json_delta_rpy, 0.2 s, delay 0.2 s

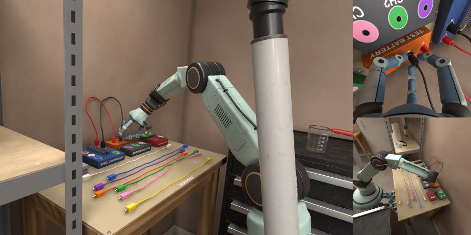R 644 -155 55, 45 42 -79, 54 58 62, 24, tips 0 -19 146, 18 10 146, -18 9 146. Base. Camera -112 595 356, 53 -83 -19, -83 -55 8

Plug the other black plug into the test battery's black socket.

{"arm": {"position": {"x": 2.3, "y": 3.2, "z": 8.2}, "rotation": {"roll": -10.2, "pitch": 7.9, "yaw": -1.3}, "thumb": {"thumb_x": 0.0, "thumb_y": 1.9, "thumb_z": 0.5}, "index": {"index_x": -1.5, "index_y": -1.1, "index_z": 0.5}, "middle": {"middle_x": 2.4, "middle_y": -1.0, "middle_z": 0.0}}}
